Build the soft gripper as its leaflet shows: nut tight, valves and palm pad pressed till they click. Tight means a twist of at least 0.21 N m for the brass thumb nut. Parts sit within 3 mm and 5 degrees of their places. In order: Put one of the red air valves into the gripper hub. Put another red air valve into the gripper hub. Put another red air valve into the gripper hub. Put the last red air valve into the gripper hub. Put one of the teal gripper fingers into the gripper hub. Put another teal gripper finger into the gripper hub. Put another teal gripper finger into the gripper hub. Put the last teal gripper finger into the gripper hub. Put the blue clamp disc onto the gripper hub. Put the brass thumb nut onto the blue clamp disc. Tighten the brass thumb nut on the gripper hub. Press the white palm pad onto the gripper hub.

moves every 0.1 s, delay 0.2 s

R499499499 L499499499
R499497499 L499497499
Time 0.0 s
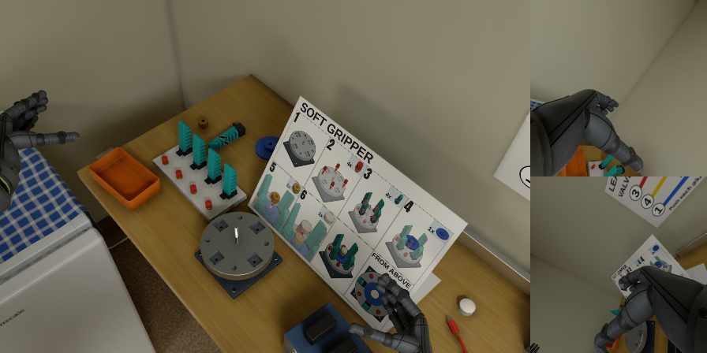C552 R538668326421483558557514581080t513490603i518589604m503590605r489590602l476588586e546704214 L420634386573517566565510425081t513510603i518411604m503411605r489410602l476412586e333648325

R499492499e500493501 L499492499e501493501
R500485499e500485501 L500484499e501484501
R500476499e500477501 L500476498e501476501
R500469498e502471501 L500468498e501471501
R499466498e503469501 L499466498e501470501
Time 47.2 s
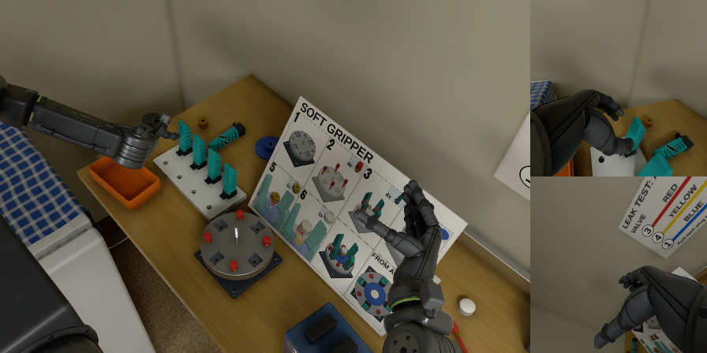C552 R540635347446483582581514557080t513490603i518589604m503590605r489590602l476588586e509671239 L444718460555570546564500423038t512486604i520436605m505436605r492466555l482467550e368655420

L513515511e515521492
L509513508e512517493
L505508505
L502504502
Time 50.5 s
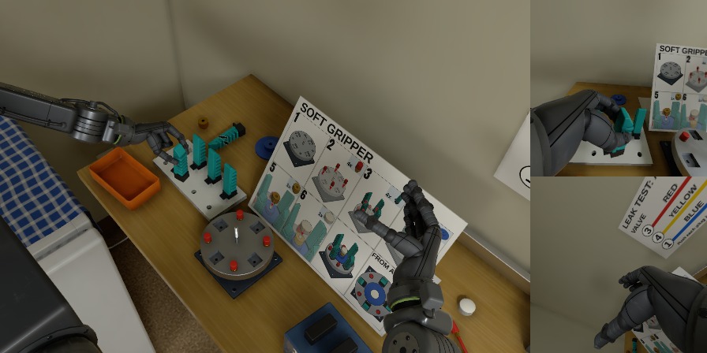C552 R540635347446483582581514557080t513490603i518589604m503590605r489590602l476588586e509671239 L453707428559570460444500417018t512477604i521446605m506446605r491465547l482465543e349642417

L510491466501539501500e551461518
L511492463501541502500e553473515
L513492462501542502500e551483511
Re501499501 L515493461500542502500e550495508
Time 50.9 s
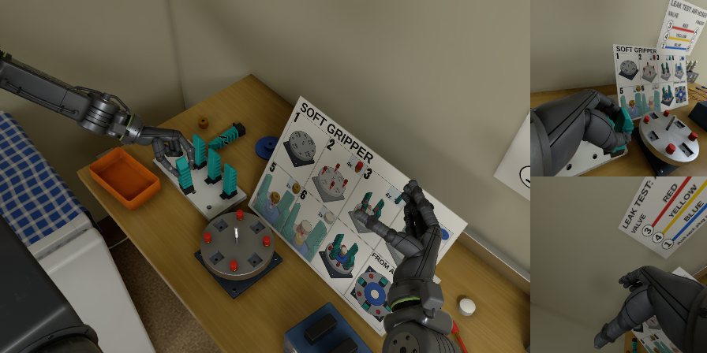C552 R540635347446483582581514557080t513490603i518589604m503590605r489590602l476588586e509671239 L457704417541569440417502444018t512477604i521446605m506446605r491465547l482465543e361630423

L516494460500542501500e551503506
Re501500500 L518494459500542501500e551511503
Re501499501 L519495459500542501500e554514500
L520496459500542501500
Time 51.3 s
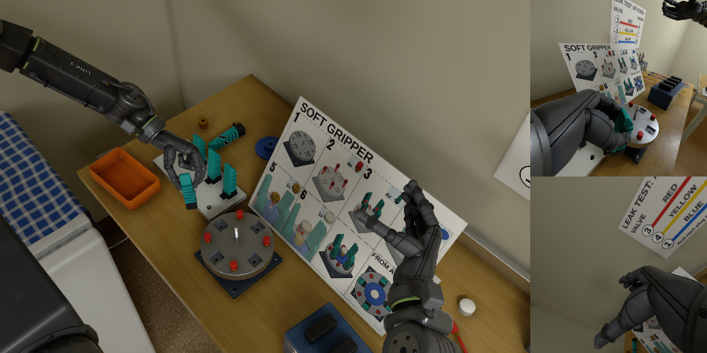C552 R540635347446483582581515557080t513490603i518589604m503590605r489590602l476588586e509671239 L461702405511570429401501486018t512477604i521446605m506446605r491465547l482465543e376626426

L521497459500541501500
L523499459500541500500
L523501460500541500500
L522507462500540500500
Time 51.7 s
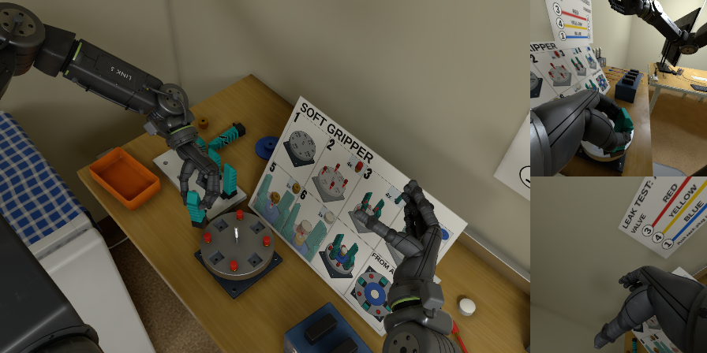C552 R540635347446483582581515557080t513490603i518589604m503590605r489590602l476588586e509671239 L466701393477569432405500532018t512477604i521446605m506446605r491465547l482465543e394630426

L518512469500534500500t504479492i498511496r500499500
L511518480500522499500
L505518490
L500513497
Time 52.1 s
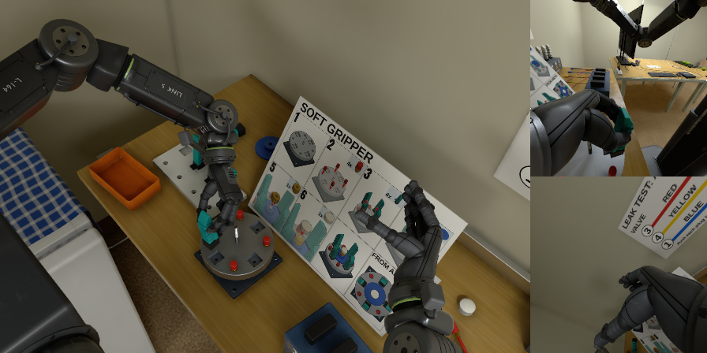C552 R541636347446483582581515557080t513490603i518589604m503590605r489590602l476588586e509671239 L473703381450569448427500569018t513477604i521446605m506446605r492465547l482465543e417634419

hold
L498502500501500500500
hold
hold
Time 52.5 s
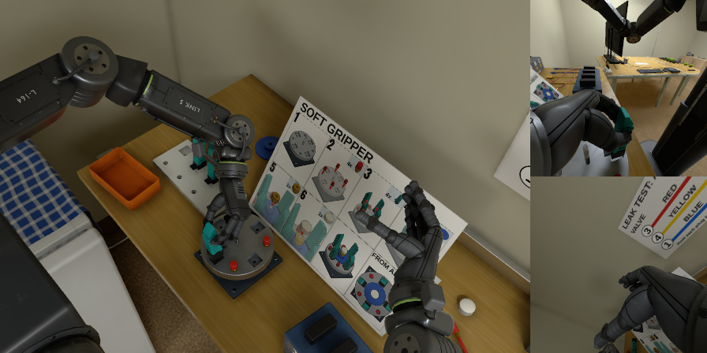C552 R540636347446483582581514557080t513490603i518589604m503590605r489590602l476588586e509671238 L474707379446569452434501575018t513477604i521447605m506446605r492464547l482465543e422638416

hold
L499502500499500500500
L499504500498500501500
L499504500
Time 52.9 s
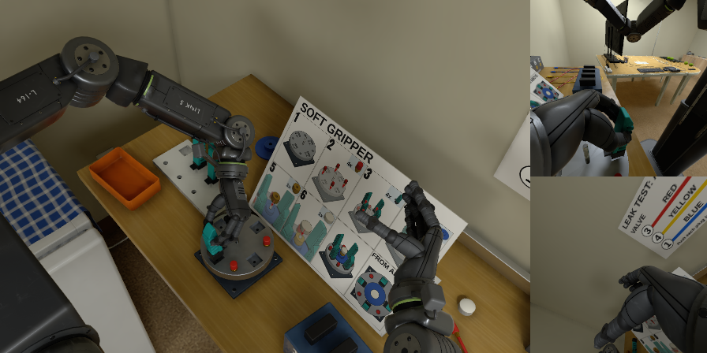C552 R541636347446483582581515557080t513490603i518589604m503590605r489590602l476588586e509671239 L474708379446570453434500575018t513477604i521447605m506446605r492464547l482465543e423638415

hold
L499501500499500500500
hold
hold
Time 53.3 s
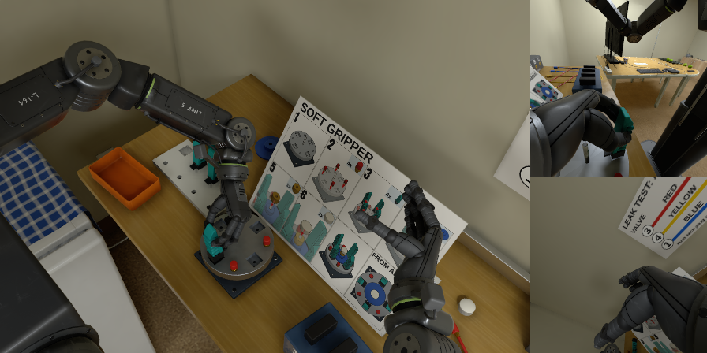C552 R541636347446483582581515557080t513490603i518589604m503590605r489590602l476588586e509671239 L475709379445568452434501575018t513477604i521447605m506446605r492464547l482465543e423640415

L498499500
hold
L498501500
L498504500
L498506500t502478493m499510496
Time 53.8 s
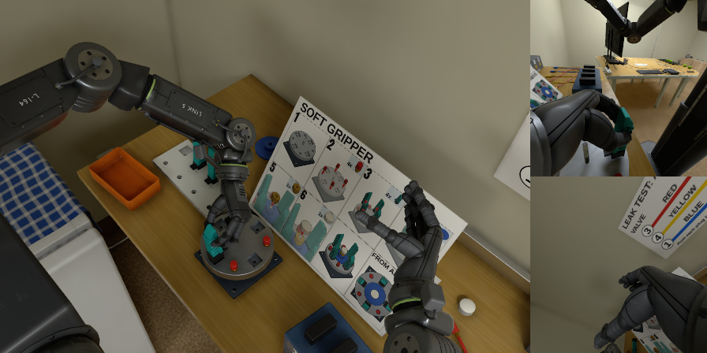C552 R541636347446483582581515557080t513490603i518589604m503590605r489590602l476588586e509671239 L475709379445568451434501575018t513477604i521447605m506446605r492464547l482465543e423640415

L498507500
L498507500
L498507500
hold
